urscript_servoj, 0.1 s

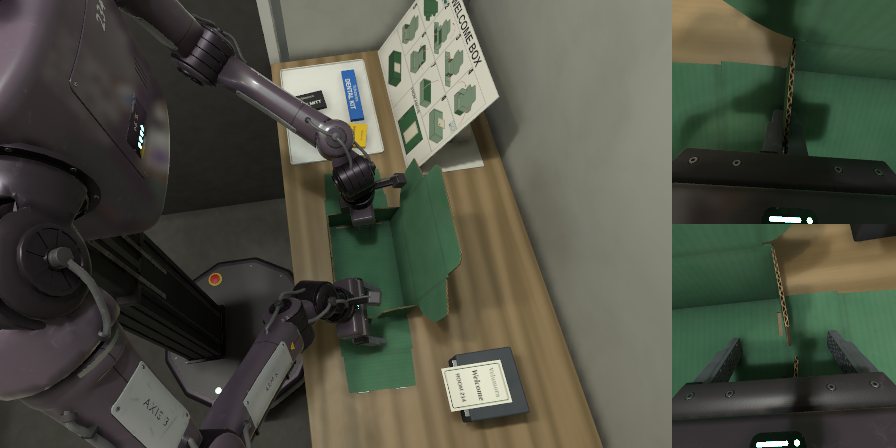R joints 17 37 -82 85 19 -45 73, 410 -152 818, 58 -2 -82, -5 -100 0, 100. L joints 13 15 -45 72 -30 -61 70, 425 72 821, 15 0 -99, -3 -100 0, 3. Torso joints 945. Base. Camera 322 -374 1775, 3 42 -91, 99 -14 -3
servoj([0.3043, 0.6498, -1.4383, 1.4754, 0.3338, -0.7923, 1.2662]) # right
rq_move(23) # right
servoj([0.2329, 0.2552, -0.7798, 1.2530, -0.5237, -1.0722, 1.2271]) # left
rq_move(249) # left
set_torso([0.945])
set_base([0.000, 0.000, 0.0000])

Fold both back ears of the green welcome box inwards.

servoj([0.2978, 0.6284, -1.4613, 1.4253, 0.3734, -0.7638, 1.2667]) # right
servoj([0.2430, 0.2424, -0.7723, 1.2250, -0.5312, -1.0676, 1.2210]) # left
rq_move(184) # left
set_torso([0.944])
set_base([0.000, 0.000, 0.0001])
